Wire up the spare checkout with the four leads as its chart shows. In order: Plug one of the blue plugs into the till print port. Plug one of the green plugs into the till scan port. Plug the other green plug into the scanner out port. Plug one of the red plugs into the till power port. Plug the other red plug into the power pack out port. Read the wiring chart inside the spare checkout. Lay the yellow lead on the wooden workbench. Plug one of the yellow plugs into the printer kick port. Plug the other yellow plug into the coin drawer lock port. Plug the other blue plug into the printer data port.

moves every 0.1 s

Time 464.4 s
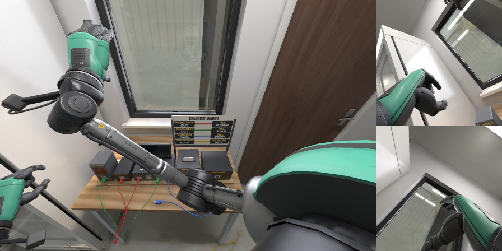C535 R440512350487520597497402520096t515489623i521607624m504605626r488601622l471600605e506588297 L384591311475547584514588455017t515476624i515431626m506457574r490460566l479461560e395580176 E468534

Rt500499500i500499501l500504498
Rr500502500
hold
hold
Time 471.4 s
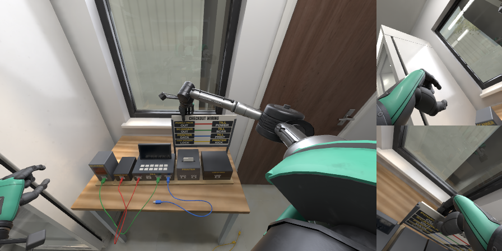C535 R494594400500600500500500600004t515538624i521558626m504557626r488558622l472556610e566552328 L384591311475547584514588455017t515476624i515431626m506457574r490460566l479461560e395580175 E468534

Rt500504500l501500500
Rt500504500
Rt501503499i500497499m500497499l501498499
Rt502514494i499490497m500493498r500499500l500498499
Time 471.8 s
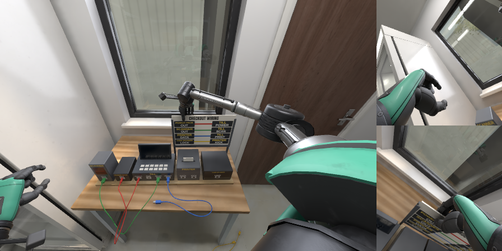C535 R494594400500600500500500600001t515542624i521558625m504558625r487559621l472557610e566552328 L384591311475547584514588455017t515476624i515431626m506457574r490460566l479461560e395580175 E468534

Rt503526486i499483493m500489496r500497499l501497499
Rt504531482i499481492m501489495r501496499l501497499
hold
Rt504530483
Rr500497499
Rm500489495
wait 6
R500499500
hold
R500497500
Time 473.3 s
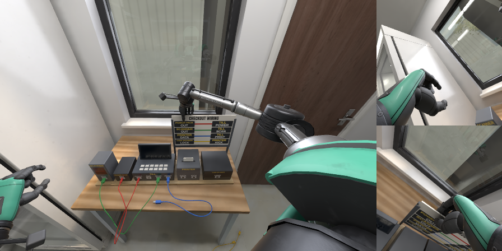C535 R494594400500600500499500600000t516544623i522556625m504556625r488557621l472556609e566552328 L384591311475547584514588455017t515476624i515431626m506457574r490460566l479461560e395580175 E468534

R500496500
R500495500
R500495500t504529484r500496498l501497499
R500495500
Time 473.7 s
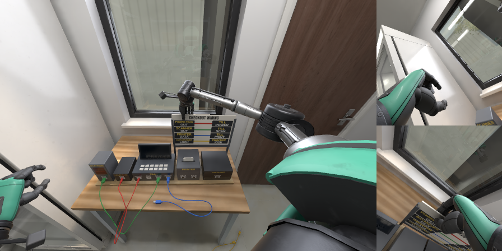C535 R494592400500600500499500600000t516544623i522556625m504556625r488557621l472556609e566552328 L384591311475547584514588455017t515476624i515431626m506457574r490460566l479461560e395580175 E468534

R500496500
R500496499
R500496499
hold
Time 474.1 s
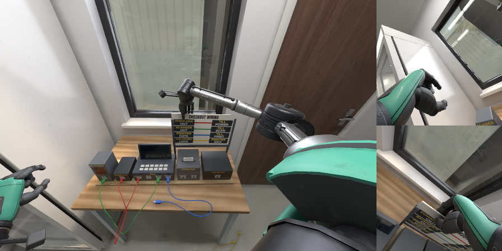C535 R494591400500600500499500600000t516544623i522556625m504556625r487557621l472556609e566551328 L384591311475547584514588455017t515476624i515431626m506457574r490460566l479461560e395580175 E468534

hold
hold
R500500500500500499500
R500500500500498499500
R500499500500497500500
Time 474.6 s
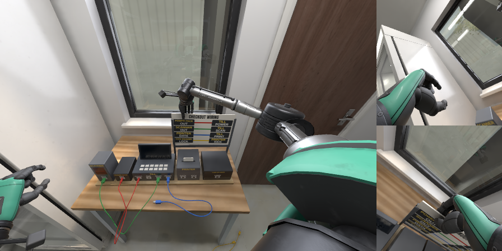C535 R494591400500600500497500600000t516544623i522556625m504556625r487556621l472555609e566551328 L384591311475547584514588455017t515476624i515431626m506457574r490460566l479461560e395580175 E468534

R501499499500497500500
hold
R500500500
R500500500500500500500
Rt502529484r501498499l502499500
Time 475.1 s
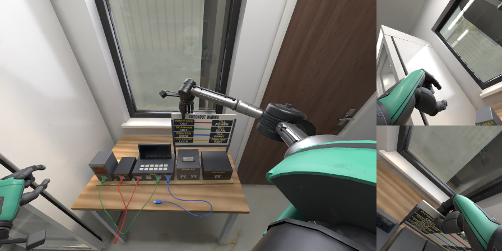C535 R494591400500600500495500600000t516544623i522556625m504556625r487556620l473555609e567551328 L384591311475547584514588455017t515476624i515431626m506457574r490460566l479461560e395580175 E468534

hold
R500499500
hold
Rl500499499
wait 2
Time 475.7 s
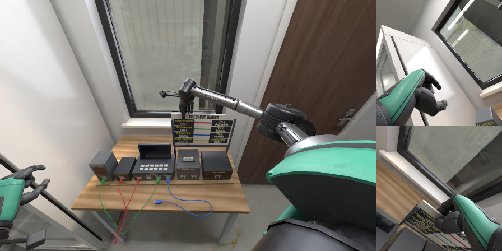C535 R494591400500600500495500600000t516544623i522556625m504556625r488556620l474555609e567551328 L384591311475547584514588455017t515476624i515431626m506457574r490460566l479461560e395580175 E468534

R500499499500500498500l499500500
R499498499500500497500
R499498500500500496500
R499498500500500496500
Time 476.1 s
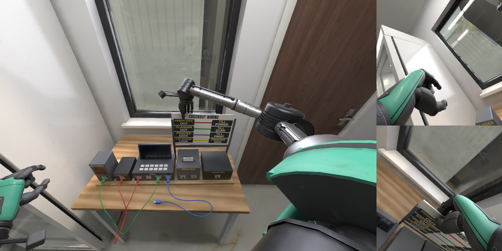C535 R494590400503600500495500600000t516544623i522556625m504556625r488556620l472555609e565551328 L384591311475547584514588455017t515476624i515431626m506457574r490460566l479461560e395580175 E468534

hold
hold
hold
Rt502528485m500489494l501499500
hold
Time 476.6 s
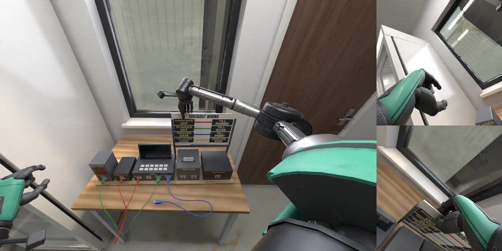C535 R494590400505600500495500600000t516544623i522556625m504556625r488556620l473555609e565551329 L384591311475547584514588455017t515476624i515431626m506457574r490460566l479461560e395580175 E468534

hold
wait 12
Rm502488494r500499500l500499500
hold
hold
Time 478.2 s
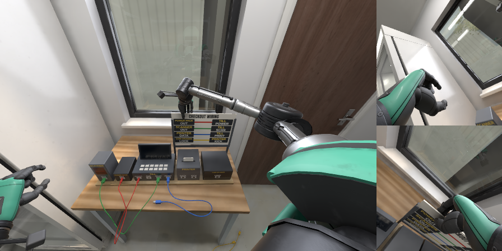C535 R494590400505600500495500600000t516544623i522556625m506556625r488556621l473555609e565551329 L384591311475547584514588455017t515476624i515431626m506457574r490460566l479461560e395580175 E468534

hold
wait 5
R501501500
R501503500500500501500
R501504500500500502500
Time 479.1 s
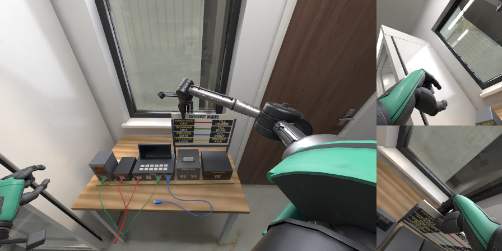C535 R494591400505600500495500600000t516544623i522556625m506556625r488556621l473555609e565551329 L384591311475547584514588455017t515476624i515431626m506457574r490460566l479461560e395580175 E468534

R501504500500500502500
R501504499500500502500t501527485r500498499l501498499
R501505499499500502500
R500504500499500502500
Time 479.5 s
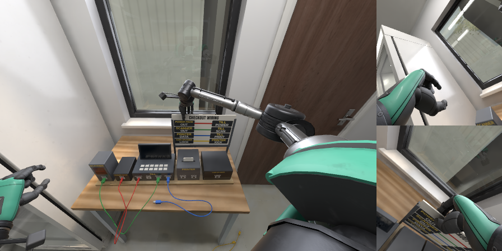C535 R494592400502600500494500600000t516543623i522556625m506556625r488556620l473554609e566552328 L384591311475547584514588455017t515476624i515431626m506457574r490460566l479461560e395580175 E468534

R500504500
Rt502528485r500499500l500500501
hold
R501500499500501501500
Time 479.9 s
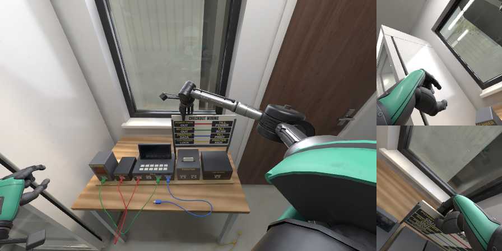C535 R494594400501600500494500600000t516543623i522556625m506555625r488556620l473554610e567552328 L384591311475547584514588455017t515476624i515431626m506457574r490460566l479461560e395580175 E468534

Rl500498499
hold
R500500500500500500500t501521490i498486494m499491495
Rt500508497i499495498m499497498l501500500
Rt500499500i500501500m500501500r500501500l500501501
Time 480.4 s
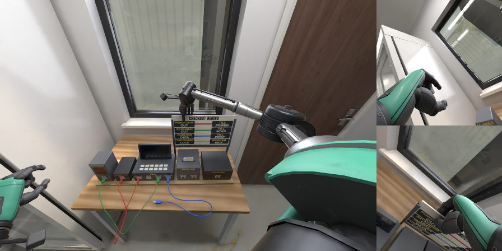C535 R494594400500600500495500600000t516543623i520556625m505556625r488556621l473554609e567553328 L384591311475547584514588455017t515476624i515431626m506457574r490460566l479461560e395580175 E468534

Rt500499500i501502500m501501500r500502500l500502501
Rt500499500i501502500m501502500r500503500l500503500
Rt500498500i501502500m501502500r500503500l500503500
Rt500493500i500505500m500506500r500506500l500507500
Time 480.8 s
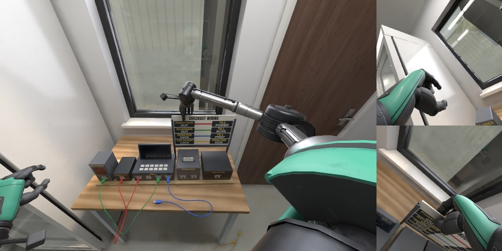C535 R494594400500600500495500600003t516540624i522559625m506558625r488558621l473557610e567553328 L384591311475547584514588455017t515476624i515431626m506457574r490460566l479461560e395580175 E468534

Rt500488500i500508500m499509500r500509501l499511500
Rt499489501i499506500m498507500r500506501l500509499
Rr500503501l500506499
Rr500501500
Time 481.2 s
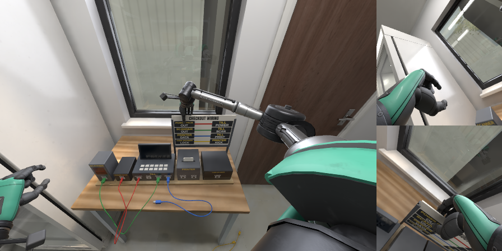C535 R494594400500600500495500600022t515529624i521566625m504566625r488566622l473568609e567553328 L384591311475547584514588455017t515476624i515431626m506457574r490460566l479461560e395580175 E468534

hold
hold
Rl499500500
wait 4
R510499500
R520498500
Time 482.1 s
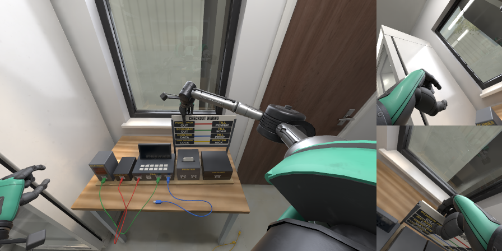C535 R495594400500600500495500600024t515528625i521566625m504566625r488567621l472569609e568552327 L384591311475547584514588455017t515476624i515431626m506457574r490460566l479461560e395580175 E468534

R526498500
R526498500
R526498501e519494493
R525498500e520492492
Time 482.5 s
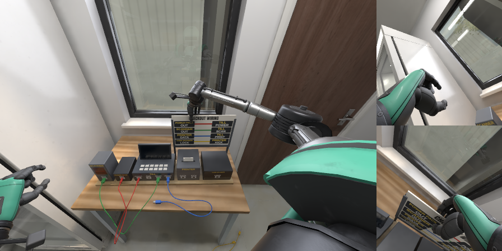C535 R505593400500600500495500600024t515528625i521566625m504566625r488567621l472569609e576551325 L384591311475547585514588455017t515476624i515431626m506457574r490460566l479461560e395580176 E468534

R524498500
R522498500
R515499501
hold
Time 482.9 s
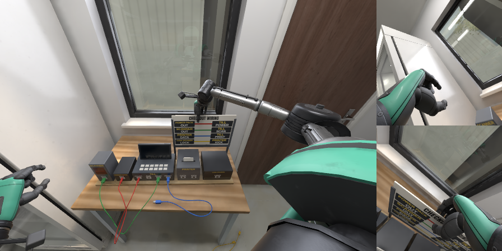C535 R514592400500600500495500600024t515528625i521566625m504566625r488567621l472569609e582549322 L384591311475547585514588455017t515476624i515431626m506457574r490460566l479461560e395580176 E468534

hold
hold
hold
hold
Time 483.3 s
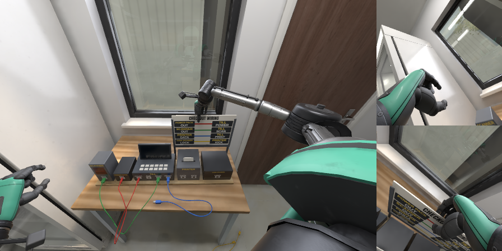C535 R514592400500600500495500600024t515528625i521566625m504566625r488567621l472569609e582549322 L384591311475547584514588455017t515476624i515431626m506457574r490460566l479461560e395580175 E468534

hold
hold
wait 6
Rt500506500i500496500m500495500r500496500l500495500
hold
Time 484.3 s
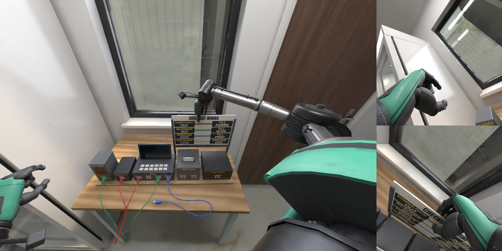C535 R514592400500600500495500600019t515530625i521564625m504564625r488565621l472566609e582549322 L384591311475547584514588455017t515476624i515431626m506457574r490460566l479461560e395580175 E468534

Ri500496500m500495500r500496500l500495500
Rt500505500i500495500m500495500r500496500l500495500
Rt500505500m500495500r500496500l500495500
Rt500505500i500495500m500495500r500496500l500495500
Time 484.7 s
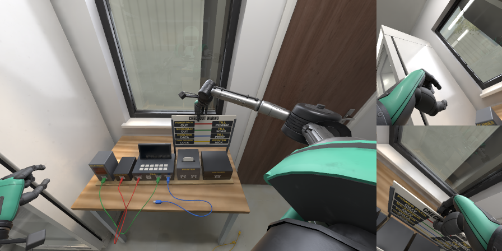C535 R514592400500600500495500600007t515537625i521559625m504558625r488560621l472560609e582549322 L384591311475547584514588455017t515476624i515431626m506457574r490460566l479461560e395580175 E468534

Rt500505500i500495500m500495500r500495500l500495500
Rt500505500i500495500m500495500r500495500l500495500
Rt500501499i500499499m500499499r500494500l500495500
R499500499t501510496i500495498m500498498r500495500
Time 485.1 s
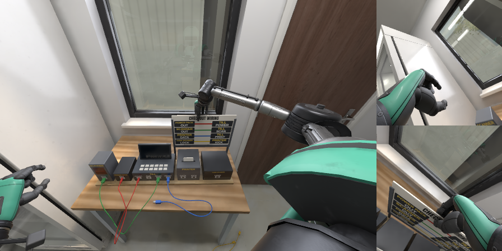C535 R514592401500600500495500600001t515539625i521556625m504555625r488554622l472554609e582549321 L384591311475547584514588455017t515476624i515431626m506457574r490460566l479461560e395580175 E468534

Rt503523489i499488495m500494497r500496499
Rt505534481i499482491m500491495r501495498
R500499499t504532482r501494497l501498499
Rt504532483i497482492m501491496
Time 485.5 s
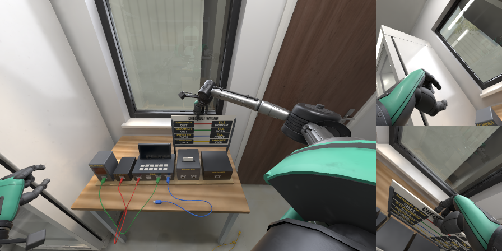C535 R514592400500600500495500600000t518542624i528554624m504554624r488553622l473552609e582549321 L384591311475547584514588455017t515476624i515431626m506457574r490460566l479461560e395580175 E468534

Ri492483492
Ri491483492
Rt500533482i490482491
hold
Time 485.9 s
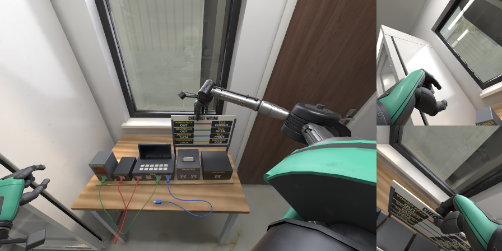C535 R514592400500600500495500600000t517542624i524555625m504554625r488553622l472553609e582549322 L384591311475547584514588455017t515476624i515431626m506457574r490460566l479461560e395580175 E468534

Rt501531483l502498500
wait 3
Rr501494497l502497499
hold
hold
R500496499500497500500
R500493500501494500500
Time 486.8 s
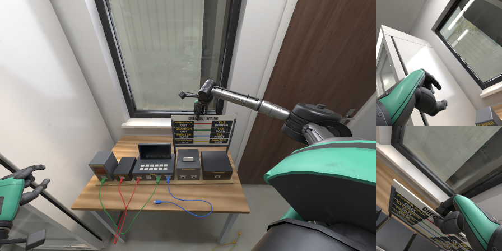C535 R514592400500600500492500600000t517542624i525555625m504554625r488553621l473551609e582549321 L384591311475547584514588455017t515476624i515431626m506457574r490460566l479461560e395580175 E468534

R500488500501495500500
R501485500
R500484500t500531483i495479490l502500500
R500484500
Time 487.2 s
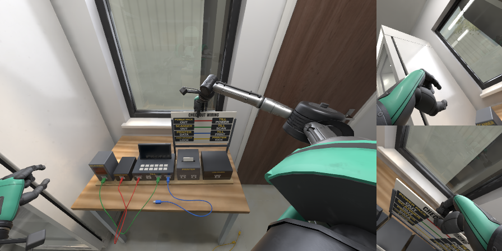C535 R514586401500600500489500599000t516542623i522555625m504554625r488552621l474551609e582548321 L384591311475547584514588455017t515476624i515431626m506457574r490460566l479461560e395580176 E468534

R500480500
R500474500t502531483i498481491l500499499
R500470499
R500469499
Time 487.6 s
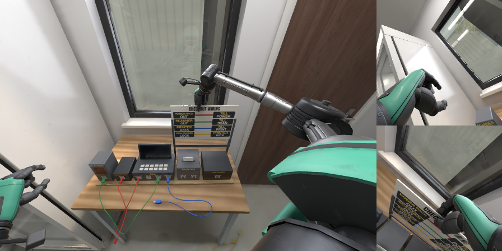C535 R514576401500600500489500599000t515542623i522555625m504554625r488552621l474551608e582546322 L384591311475547584514588455017t515476624i515431626m506457574r490460566l479461560e395580175 E468534

R500469500l499500500
R500469500
R500470500
R500469500
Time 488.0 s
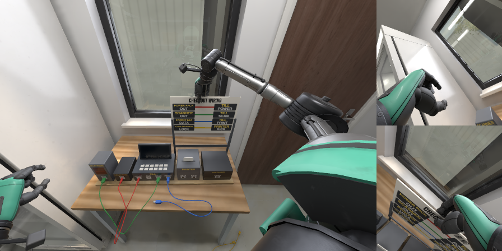C535 R514564401500600500489500599000t515542623i522555625m504554625r488552621l473551609e580543323 L384591311475547584514588455017t515476624i515431626m506457574r490460566l479461560e395580175 E468534

R500470500
R501470500e494487504
R500470499e493489503
R500469499e490489503
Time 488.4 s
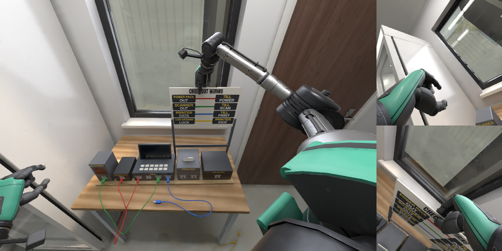C535 R514553401500600500489500599000t515542623i522555625m504554625r488552621l473551609e577539325 L384591311475547584514588455017t515476624i515431626m506457574r490460566l479461560e395580175 E468534

R500470499e489490505
R500472500l499500500e490490504
R500482500e493493503
hold
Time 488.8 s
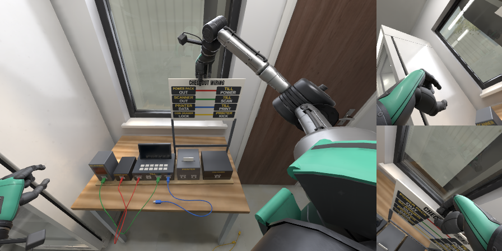C535 R514543401500600500489500599000t515542623i522555625m504554625r488552621l473551609e573536326 L384591311475547584514588455017t515476624i515431626m506457574r490460566l479461560e395580175 E468534

hold
hold
hold
hold
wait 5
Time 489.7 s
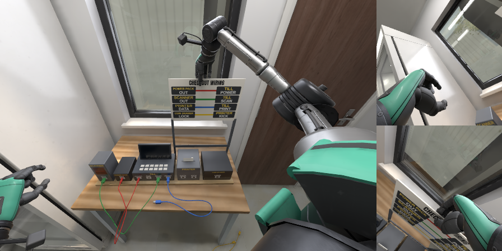C535 R514544401500600500489500599000t515542623i522555625m504554625r488552621l473551609e573536326 L384591311475547584514588455017t515476624i515431626m506457574r490460566l479461560e395580175 E468534

R500496500
R500492500
R500490499
R500490499
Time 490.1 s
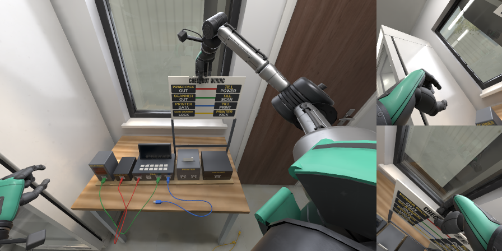C535 R514541401500600500489500599000t515542623i522555625m504554625r488552621l473551609e573535327 L384591311475547584514588455017t515476624i515431626m506457574r490460566l479461560e395580175 E468534

R500490500
R500490500t503530484i498480490
hold
hold
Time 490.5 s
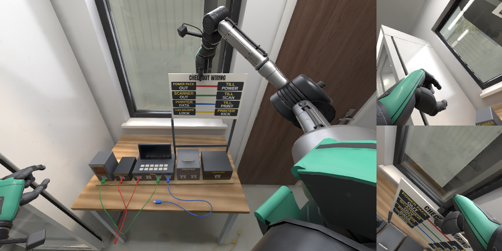C535 R514538401500600500489500599000t515542623i520556625m504553625r488551620l472551609e571533327 L384591311475547584514588455017t515476624i515431626m506457574r490460566l479461560e395580175 E468534

hold
hold
hold
R503491488
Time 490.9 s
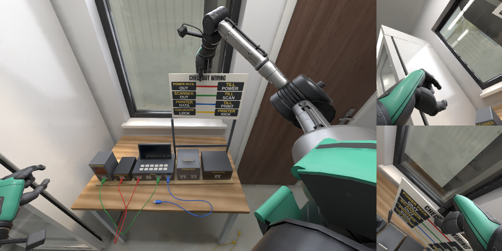C535 R514538400500600500489500599000t515542623i520556625m504553625r488550620l472551609e571534327 L384591311475547584514588455017t515476624i515431626m506457574r490460566l479461560e395580175 E468534

R506484476
R512486464
R517496458
R520502454
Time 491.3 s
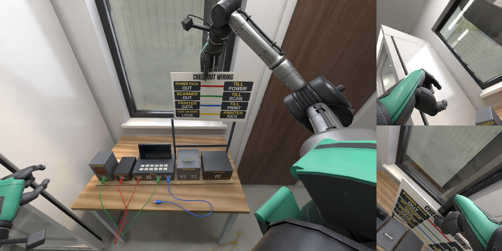C535 R519535386500600501489499599000t515542623i520556625m504553625r488550620l472551609e579534324 L384591311475547585514588455017t515476624i515431626m506457574r490460566l479461560e395580176 E468534

R519503454
R519503454
R518503455
R517502458
